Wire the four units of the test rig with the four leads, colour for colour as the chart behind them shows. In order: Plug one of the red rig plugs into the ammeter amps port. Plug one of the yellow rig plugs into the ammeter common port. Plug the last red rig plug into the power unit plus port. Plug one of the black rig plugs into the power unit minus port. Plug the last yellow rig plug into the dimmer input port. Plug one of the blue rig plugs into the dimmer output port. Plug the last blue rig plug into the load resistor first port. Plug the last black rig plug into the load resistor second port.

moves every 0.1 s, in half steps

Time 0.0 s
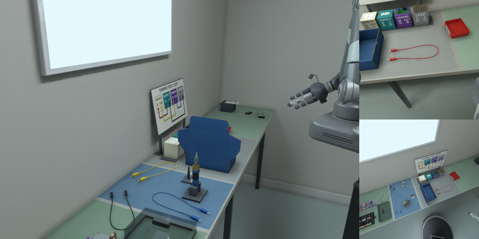C518 R660601646422554532547516587152t500408676i530590678m500590678r470590678e697475583

hold
B500500504
B501500513
B502500526
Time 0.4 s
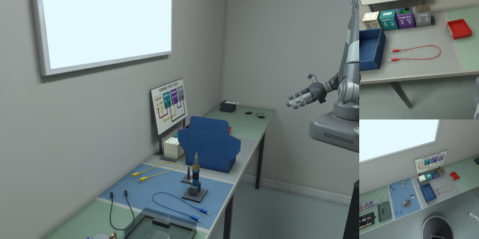C518 R657601646421554530545516588152t500408676i530590678m500590678r470590678e696475584

B503500538
R497500499 B504500550
B505500559
R497500499 B505500566
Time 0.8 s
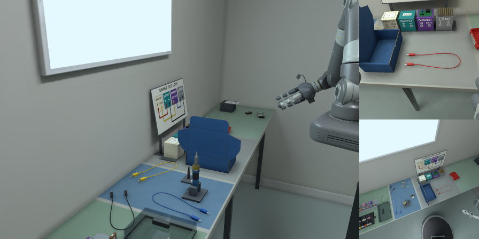C518 R639601640418554517530516594152t500408676i530590678m500590678r470590678e688475585

B506500571
B506500575
B506500576
B506500574
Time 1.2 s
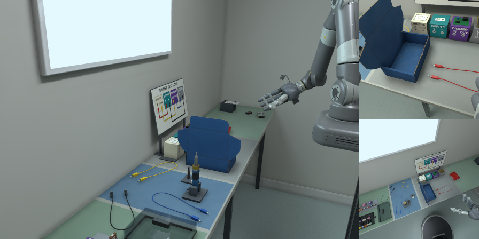C518 R615601626416554498508516598152t500408676i530590678m500590678r470590678e676475584

B506500571
B505500565
B504500557
B504500547
